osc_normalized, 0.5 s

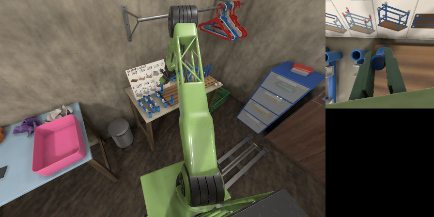R 961 -140 117, 41 22 -88, 48 -88 0, 18. Base. Camera 14 169 890, 62 -22 -75, -33 -95 0

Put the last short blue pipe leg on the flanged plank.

[0.003, 0.000, -0.066, -0.005, -0.013, 0.000, 0.99, 0.000, 0.000, 0.000]
